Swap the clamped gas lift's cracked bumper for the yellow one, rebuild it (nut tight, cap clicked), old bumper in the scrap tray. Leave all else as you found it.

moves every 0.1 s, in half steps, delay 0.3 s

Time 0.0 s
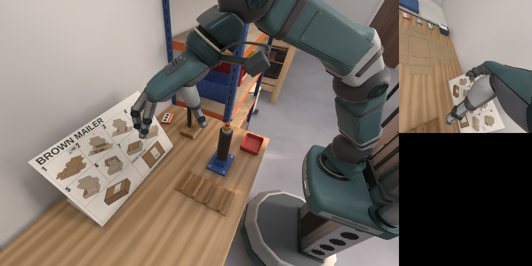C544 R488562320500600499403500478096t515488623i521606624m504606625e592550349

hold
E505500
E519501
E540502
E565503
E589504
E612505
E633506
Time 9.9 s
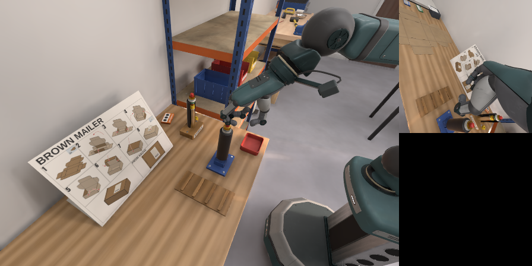C544 R527578341500600499400500501018t517523606i517569607m506543574e644542345

R504528567500512500500i499506502m500500501
R504528567500512500500
R504528567500512500500
R504528567500512500500
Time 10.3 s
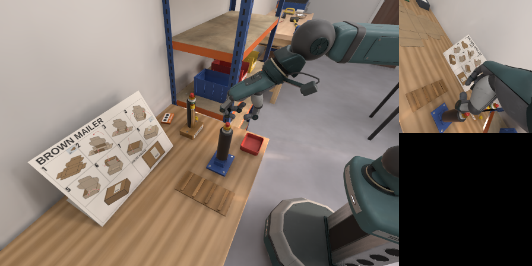C544 R528584354500600500400500510014t517526606i517567608m506543574e645541348

R504530567502512499500
R504528567502512499500
R505526560500510500500
R504520549500508500500
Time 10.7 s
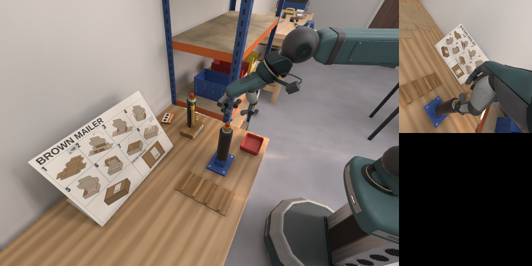C544 R529590368500600500402500519016t517525606i517569607m506543574e645541351

R503512532
R501504515500502500500
hold
hold
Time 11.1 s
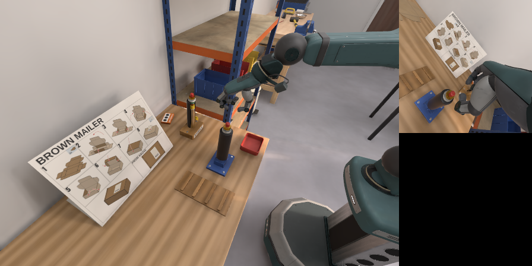C544 R530595379500600500403500525016t517525606i517569607m506543574e644542353

R501500502
R503500501 B501500500
R508500498 B503500500
R511500495 B506500500
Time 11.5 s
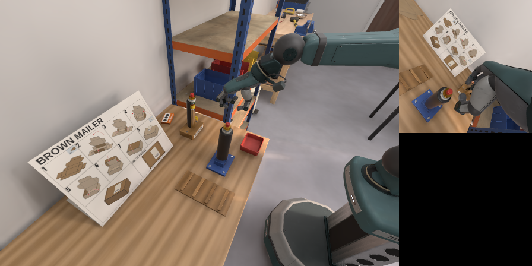C544 R530595380500600500403500526016t517525606i517569607m506543574e644542353

R516500492 B509500500
R521500492 B511500500
R525500492 B513500500
R526500489 B514500500
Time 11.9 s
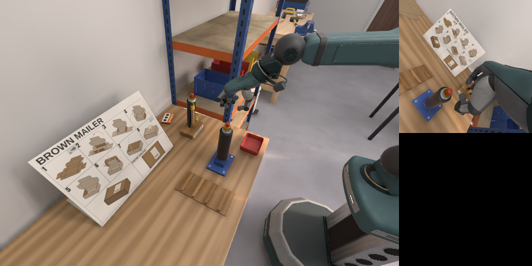C544 R530595380500600500403500526016t517525606i517569607m506543574e645541353

R526500489 B515500500
R528500488 B515500500
R529500490 B514500500
R524500490 B513500500
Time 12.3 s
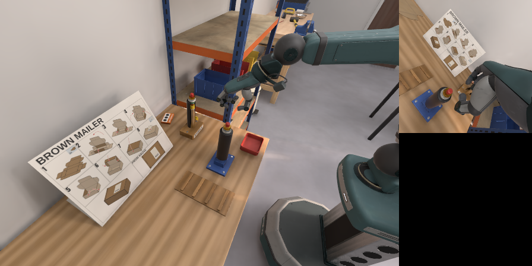C544 R530595380500600500403500526016t517525606i517569607m506543574e645539354

R521498492500500500500 B511500500
R517500494 B509500500
R512500496 B507500500
R507500496
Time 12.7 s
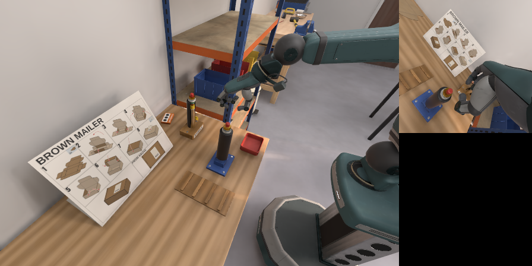C544 R530595380500600500403500526016t517525606i517569607m506543574e645538354

hold
hold
hold
hold
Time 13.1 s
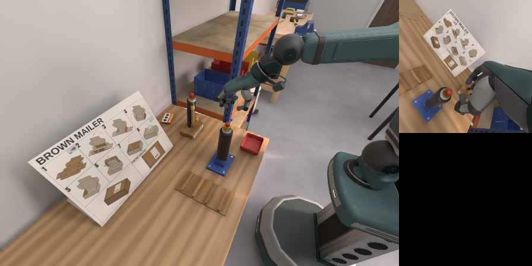C544 R530595380500600499403500525016t517525606i517569607m506543574e645537355

hold
hold
R496516497
R495534494500498500500
R491554491502496499500
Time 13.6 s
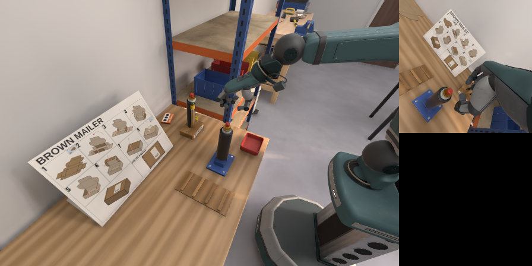C544 R530595380500600499403500525016t517525606i517569607m506543574e645537355

R488566488502496499500
R491558491500496500500
R495540494
R499526498
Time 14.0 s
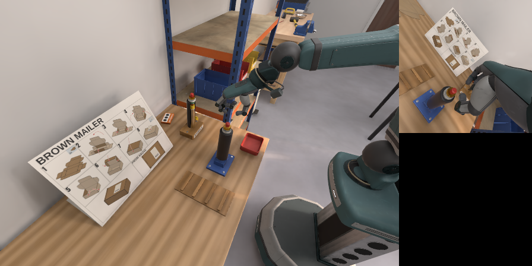C544 R529603378500600500403500524016t517525606i517569607m506543574e642538355

R500522500
hold
hold
hold
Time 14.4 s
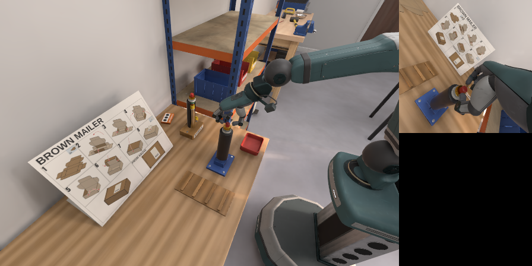C544 R528612377500600500403500523016t517525606i517569607m506543574e640538355

R500500500t501505500i501495500
hold
Ri500495500
Ri499500500
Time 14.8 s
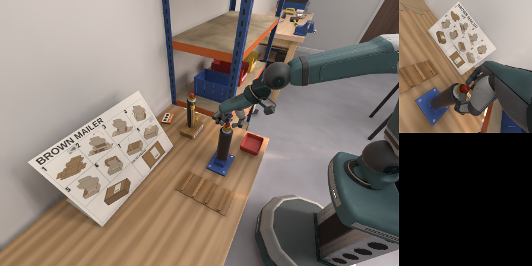C544 R528613377500600500403500523014t517526607i517568607m506543574e640538355

Rt500501500i500501500
Rt500502500
Rt500503500
Rt500503500
Rt500503500
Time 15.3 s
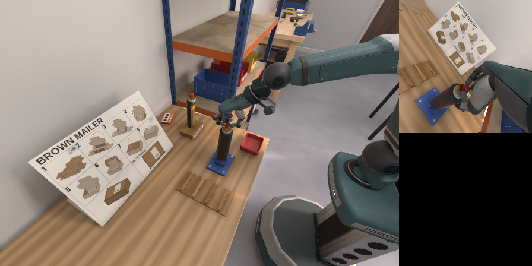C544 R528613377500600500403500523009t518531607i518566608m506543574e640538355

hold
Rt500501498i500495498
Rt501511493i502486493m500500497
Rt503520487i505479487
Rt503521486i504481488m500500497
Rt503523486i504480488m500500497
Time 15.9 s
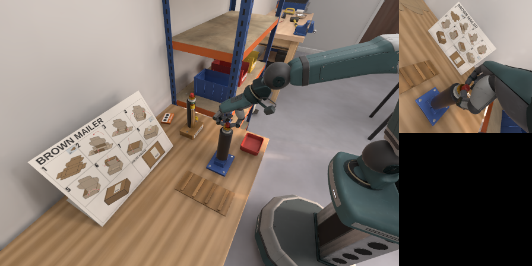C544 R528613377500600500403500523005t518534606i518563607m506543574e640538355

Rt503523485m500500497
Rm500500497
Ri504479486m500500497
hold
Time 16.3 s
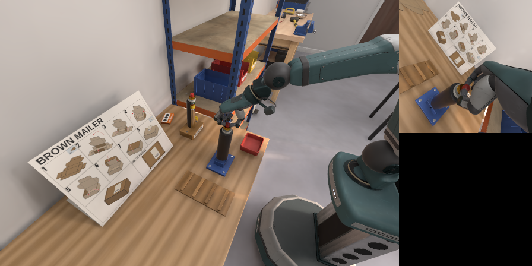C544 R528613377500600500403500523002t518536606i519561607m506543569e640538355

R497500499m500500497
R497494499
R498490501
R498488501t503522483i505479485m500501498
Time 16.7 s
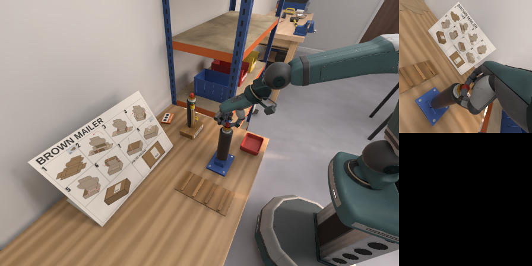C544 R528613377500600500403500523002t518536606i518561607m506543566e640538355

R498484501
R498482501
R500486500t502520486m500501500
R500492500t501518490
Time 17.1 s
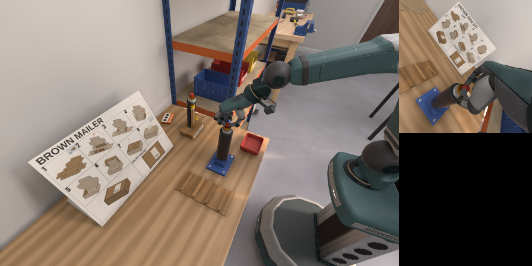C544 R528611377500600500403500523000t519537605i518561607m506544563e641538355

R500488500
R500482500
R500476500
R500470500
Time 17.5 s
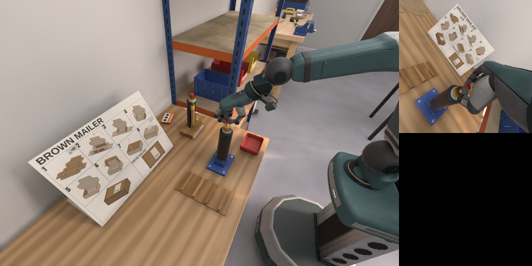C544 R528609377500600500403500523000t519539603i518561607m506545563e641538355

R500474500
hold
hold
hold
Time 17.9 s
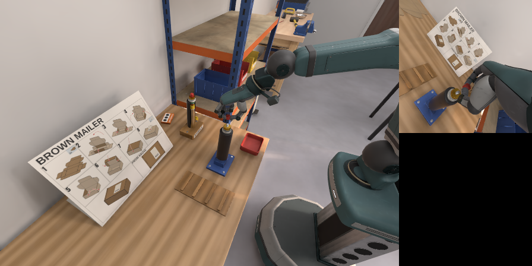C544 R528603377500600500403500522000t519538604i518561607m506545563e642538355

R489496492501498502500t501514492i504482487m500500499
R473496482502494504500t500511495i503485490
R449504465502490508500t500507498i502488493
R431516452502488508500t501505499i501491495
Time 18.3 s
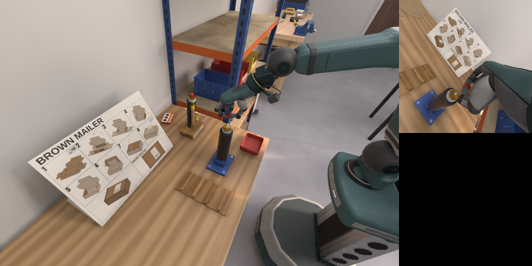C544 R527603377500600500402500522000t518538604i518561607m506545563e642538355

R423534444500488509500t501504499i500493496
R426552445500488509500t501504498i501494496
R429566448501488506500t501504498i501495497
R432570449501490506500t501504498i501496497
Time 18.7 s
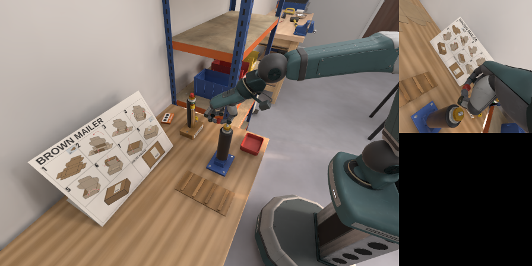C544 R514606368495600501401494514002t517536606i519560606m506545562e632541355

R433574451500490504500t501504499i501497498
R436574452500492504500t500503499i500497498
R436574452499492507500t500504499i500495499
R436574452499492507500
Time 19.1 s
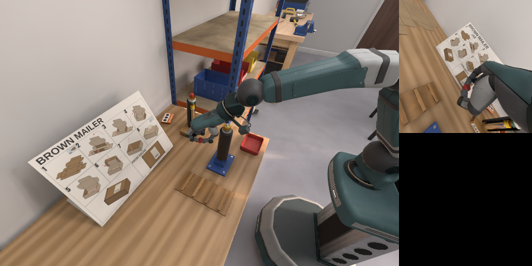C544 R499620358491600501401491506003t517535606i519560606m506545562e618548353

R436574452500492504500t501505498
R434574452500492504500m500500501
R434574452501492506500
R436574452499494507500
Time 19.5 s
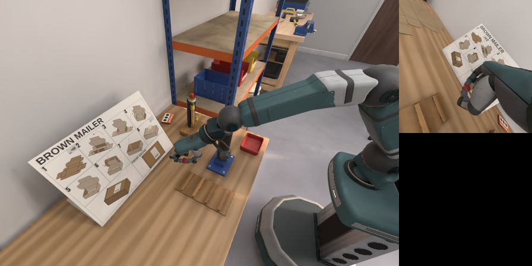C544 R485636348488599500401488500003t517535606i518560607m506545562e604558351

R437574453498494505500
R437572455500494504500
R452570466500496504500
R471566477500498504500
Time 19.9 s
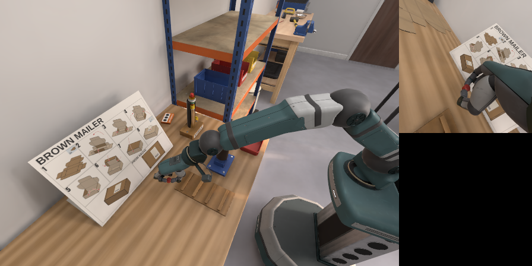C544 R472651338485599500401485495003t517535606i518560607m506545563e591574347

R487552491
R496540497
R500528500
R500518500t501504499i501497498
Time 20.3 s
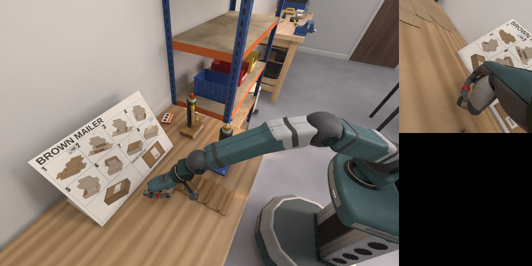C544 R464665333483599499402483493003t517535606i518560607m506545563e584587345

R500508500t500501500i500499500
R500504500500500500500t500499500i500501500
Rt500496501i500503500
Rt500494502i500504500
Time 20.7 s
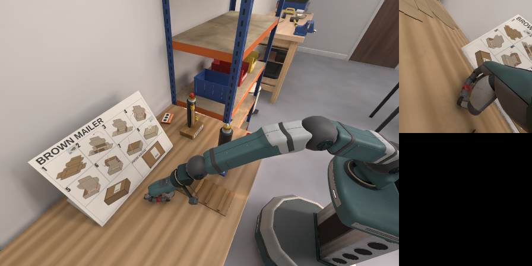C544 R464669333483598499402483493003t517535606i518560607m506545563e583589345

Rt500490502i499507500m500499505
Rt500489502m500500506
Rt500489502m500500506
Rt500492501m500500506
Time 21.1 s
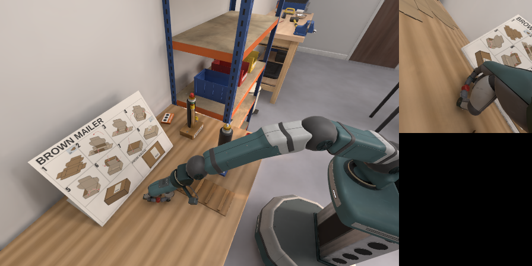C544 R464668333483598499402483493009t517531606i518565607m506545564e583589345

Rm500499505
hold
Rt500496500
Rm500500501
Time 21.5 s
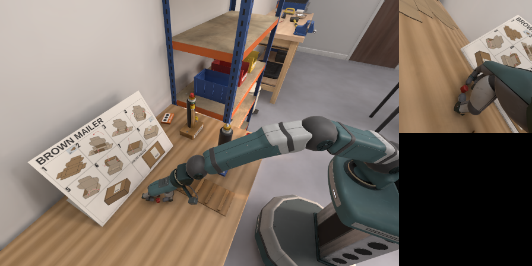C544 R464668333483599499402483493018t517524606i517569607m506544573e583589345

R503506501t500497500
R503498501t500498501
R501486502t500499501
R501466502
R500450500t500502501
R500454500t500503500
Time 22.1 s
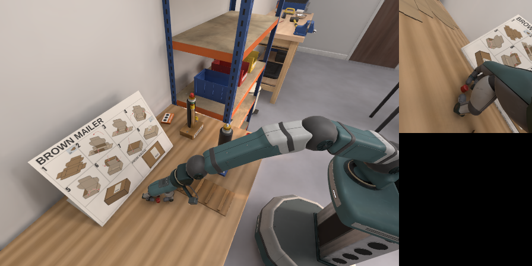C544 R464668333483599499402483493020t517522606i517569607m506544574e583588345

R500468500t500503500
R501486502
hold
hold
